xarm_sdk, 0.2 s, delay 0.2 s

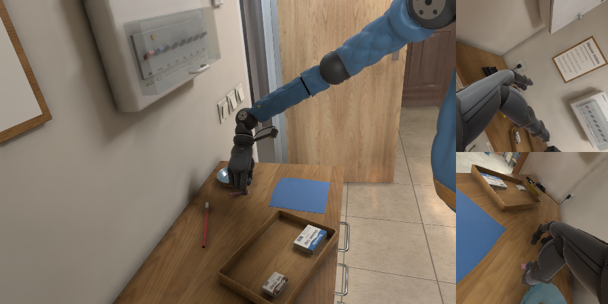R 330 -592 907, 8 4 -100, 71 70 9, 24, tips 17 19 108, 26 74 109, 6 43 75, -13 40 67. L 425 47 1152, 1 -99 11, -99 1 13, 96, tips 17 13 122, 29 -106 124, 6 -107 125, -18 -107 121. Camera 642 152 1436, -31 -84 -44, -90 41 -15
right.set_servo_cartesian([329.9, -591.9, 906.8, 175.0, 1.9, 134.8])
right.set_gripper_position(209)
right.move_thumb(17.3, 18.6, 107.5)
right.move_index(26.4, 73.9, 109.2)
right.move_middle(5.6, 43.5, 74.7)
right.move_ring(-13.1, 40.0, 66.8)
left.set_servo_cartesian([425.2, 47.1, 1152.2, 50.1, -79.9, 39.9])
left.set_gripper_position(850)
left.move_thumb(16.8, 12.6, 122.0)
left.move_index(29.1, -105.9, 123.5)
left.move_middle(5.6, -106.9, 124.6)
left.move_ring(-18.0, -107.0, 121.0)

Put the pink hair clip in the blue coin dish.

right.set_servo_cartesian([335.0, -602.8, 907.0, 176.4, 7.8, 118.3])
right.set_gripper_position(214)
right.move_thumb(17.4, 18.4, 107.5)
right.move_index(26.5, 74.1, 109.1)
right.move_middle(5.6, 43.9, 74.1)
right.move_ring(-13.3, 40.6, 66.5)
left.set_servo_cartesian([425.5, 47.1, 1152.1, 49.7, -79.9, 40.4])
